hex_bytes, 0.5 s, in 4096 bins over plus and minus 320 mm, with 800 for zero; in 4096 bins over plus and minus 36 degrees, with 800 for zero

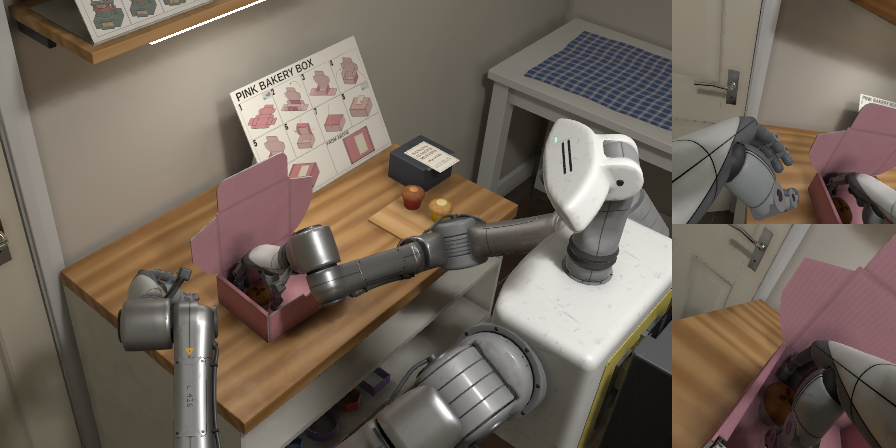R -119 1139 1190, -9 99 8, -76 -12 64, 64, tips 12 10 134, 26 91 135, 7 91 136, -11 45 67. L -237 998 1047, 47 64 61, 80 -1 -60, 29, tips 15 -28 134, 26 -74 135, 7 -74 135, -10 -43 71. Base. Camera 2040, 2 62 78, 100 -3 0

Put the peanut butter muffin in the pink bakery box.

7D58146B98008008005277FC7EA80180081B8008008218008007FD80A800800800800800800B82800800800800800800800800800800800800800800800
